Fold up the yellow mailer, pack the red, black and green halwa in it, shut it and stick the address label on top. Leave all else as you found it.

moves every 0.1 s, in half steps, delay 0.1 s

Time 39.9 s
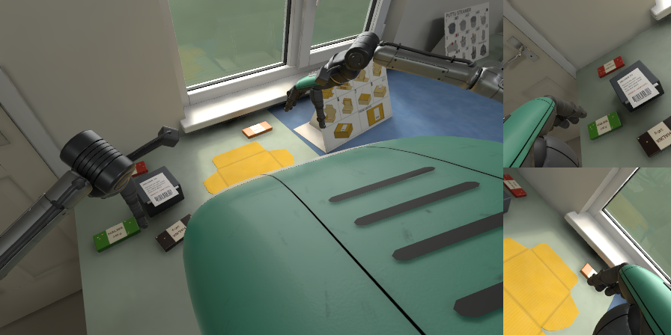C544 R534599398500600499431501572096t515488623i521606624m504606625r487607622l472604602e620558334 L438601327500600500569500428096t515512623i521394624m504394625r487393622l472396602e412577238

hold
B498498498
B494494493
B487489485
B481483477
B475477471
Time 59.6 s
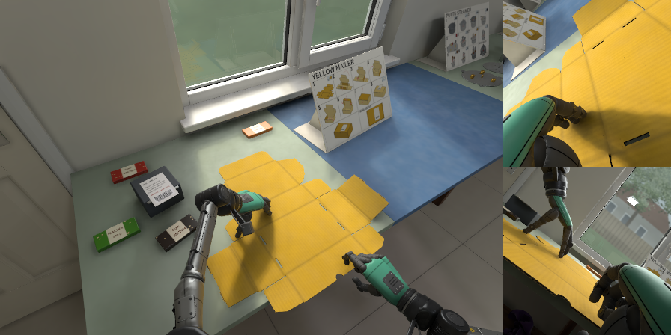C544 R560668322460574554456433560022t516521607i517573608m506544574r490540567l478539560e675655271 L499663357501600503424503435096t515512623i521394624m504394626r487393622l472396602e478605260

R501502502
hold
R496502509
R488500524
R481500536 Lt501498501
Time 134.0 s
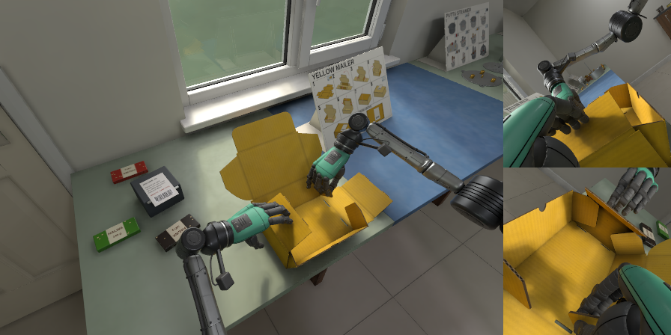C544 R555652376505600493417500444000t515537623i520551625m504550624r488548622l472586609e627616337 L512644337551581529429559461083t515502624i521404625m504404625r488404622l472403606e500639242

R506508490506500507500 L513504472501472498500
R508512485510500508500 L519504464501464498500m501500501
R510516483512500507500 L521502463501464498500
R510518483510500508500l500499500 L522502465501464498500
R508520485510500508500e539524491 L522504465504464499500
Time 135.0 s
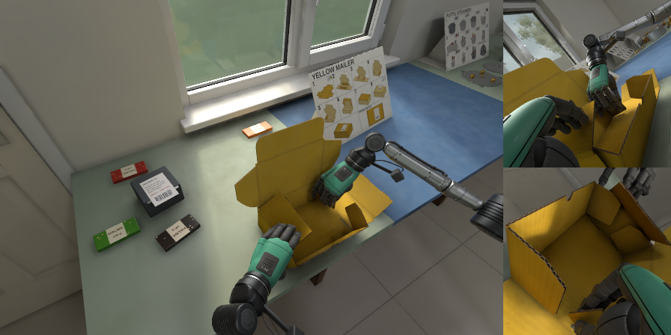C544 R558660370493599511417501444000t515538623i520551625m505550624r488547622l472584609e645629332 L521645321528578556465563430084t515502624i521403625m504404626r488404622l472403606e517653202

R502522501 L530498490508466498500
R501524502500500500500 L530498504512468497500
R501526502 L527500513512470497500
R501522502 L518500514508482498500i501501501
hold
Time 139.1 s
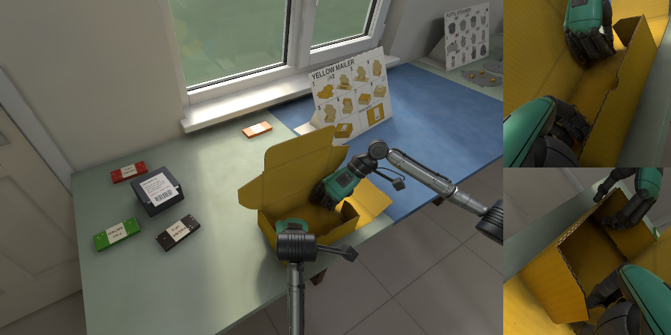C544 R558662370490599514417499444000t515537623i520551625m505549624r488546622l472583609e646630331 L526656331500600501480501402042t516482624i521427625m504424625r488425622l475423609e518653237

L488508485498532499500t499506500i500492500m500494500r500494500l497494501
L488506485499534498500r500494500l498495500
L488504487499534498500l498497500
L489504491499534498500r499498499l498498500
L485504498499534498500
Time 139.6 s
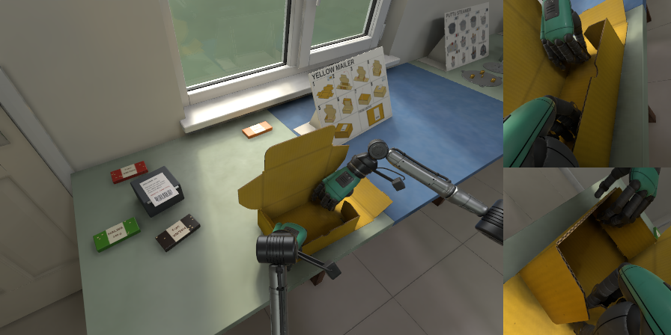C544 R558662370490599513417499444000t515537623i520551625m505549624r488546621l472583609e646630331 L524657327499600500452500412055t515488624i521419625m504418625r488416622l473414609e513650235

L485504504499532498500
L487502506499520498500r500501500l499501500
L495500504500508500500r500502500l500501500
L499502502
L499502502r500503500l501501500
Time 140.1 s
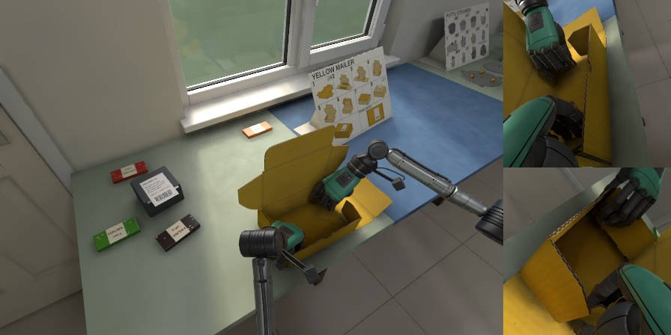C544 R558662370490599514417499444000t515537623i520551625m505549624r488546621l472583609e646630331 L522657327500600500439500421055t515488624i521419625m504418625r487415621l472415609e510648237

L497502505t500497500i500503500m500502500r500501501l500503500
L492502508499508498500t500495500i500505500m500505500r500500501l500505500
L487502514499518498500t500495500l500502500
L484504517498520501500t500495500i500504500m500500501l500499500
L482504519498522501500t500496500i500504501m500499500
L476504527500530500500
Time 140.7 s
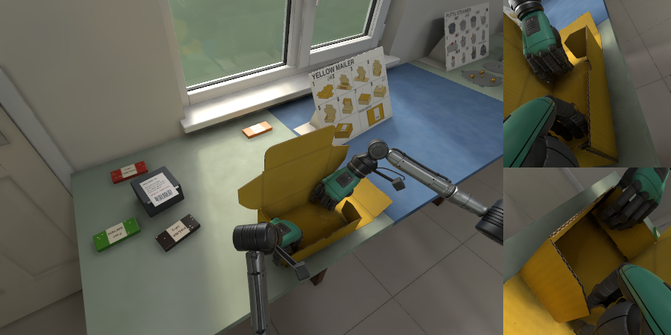C544 R558662370490599514417499444000t515537623i520551625m505549624r488546621l472583609e646630331 L520657330500600500430500429046t515483624i521424625m504420626r488415622l473417609e508645242

L473504537500536500500t500497500i500499500
L471506545500536500500t500497501
L473504545500532500500t500497500
L480504532500520500500t500497500i499500500
L489504520t500496500
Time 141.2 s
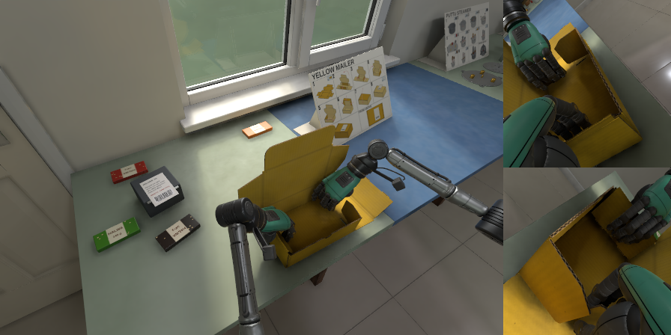C544 R558662370490599514417499444000t515537623i520551625m505549624r488546621l472583609e646630331 L514657339500600500412500453043t515478624i522421625m504419625r488415622l473416609e506636255

L493504512i499500500
L492504510
L492504510t500497500
L492504510t499497500i500501500
L491504511t499497500i500501500m500501500
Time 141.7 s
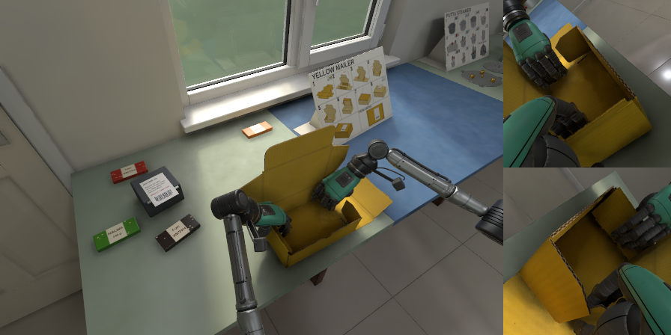C544 R558662370490599514417499444000t515537623i520551625m505549624r488546621l472583609e646630331 L512658342500600500411500454040t516474625i521419625m504419625r488415622l473416609e506634257

L492506510t500497500i500501500m500501500
L494504508t500497500i500501500m500501500
Lt500497500i500501500m500501500
Lt500497500i500501500
Li500501500m500501500
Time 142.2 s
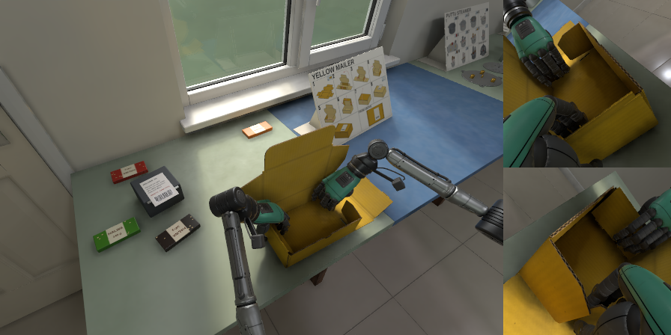C544 R558662370490599514417499444000t515537623i520551625m505549624r488546621l472583609e646630331 L511658343500600500411500454036t515469625i521418625m504418625r488415622l473416609e506633258

Lt500498500
Lt500498500i500501500
Lt500498500m500501500
Rt501511496i500493497m500499499r500499499l500499500 Lt500497500i500501500
R502510501t500504499i500498499r500499500
R502500501t500499500i500501500m500501500r500501500l500501500 Lt500497500m499500500
R501498502t500499500i500501500m500501500r500501500l500502500 Lt500497500
R501492502t500498500i500502500m500502500r500502500l500503500
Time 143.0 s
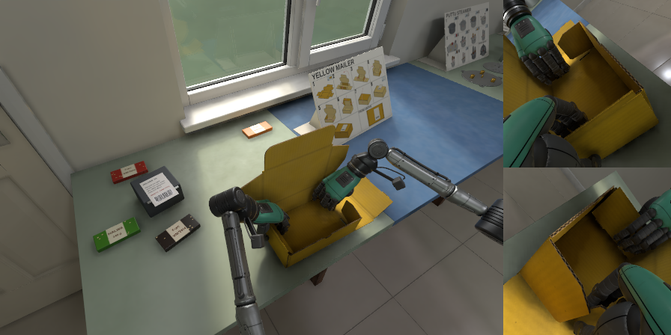C544 R558662370491599513417500444001t515535624i520552625m505550624r488547622l472583609e646630331 L511658344500600500412500453032t515464625i521417625m504417625r488415622l473416609e505633258

R498458501t500498500i500502500m500503500r500503500l500503500 Lt500496498i500503500m500502500l500501500
R499422498t500494500i500507500m500508500r500507500l500506500 Lt501484493i499510499m500506499r500502499
R499408490t500488500i500514500m500512500r500514500l500509498 Lt503474487i499517498m501509498r500504499l500502500
R500414479498500501500t500488501i501515501m500512501r500517500 Lt504472486i499518497m501510498r500504499l500502500
R503424466491504505500m500512501r500513501l501503499 Lt503477489r500504500l500502500
